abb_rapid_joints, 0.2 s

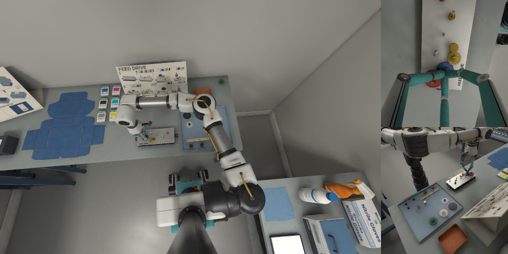R joints 97 -9 -95 73 -87 86 110, 434 245 870, 0 0 -100, -89 46 0, 0, tips 0 -5 200, 5 3 199, -5 3 199. Torso joints 291. Base. Camera 104 -12 1790, 36 -4 -93, -12 -99 0
MoveAbsJ [96.7,-9.3,-95.1,73.4,-86.8,85.5,109.6], vmax, fine, tool0;
g_MoveTo 0.0;
Set_thumb [0.0,-4.8,199.7];
Set_index [4.7,3.1,198.9];
Set_middle [-4.7,3.0,198.9];
Set_torso [290.6];
Set_base [0.0,0.0,0.0];

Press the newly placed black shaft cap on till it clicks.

MoveAbsJ [97.2,-9.2,-94.8,73.7,-86.5,85.9,109.8], vmax, fine, tool0;
g_MoveTo 0.3;
Set_thumb [0.0,4.4,196.9];
Set_index [-5.0,-2.5,195.6];
Set_middle [4.9,-2.6,195.7];
Set_base [-0.1,0.1,0.0];
